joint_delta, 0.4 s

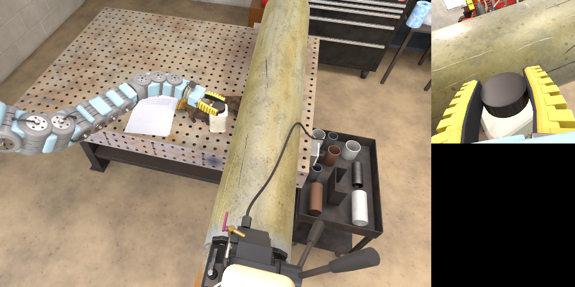R joints -25 19 -23 4 75 26 95, 701 490 219, 97 -18 -18, -18 -98 0, 52. Torso joints 354. Camera 899 -376 1129, -15 59 -79, 97 25 0

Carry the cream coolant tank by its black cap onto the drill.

R491501507498506500511490 T536
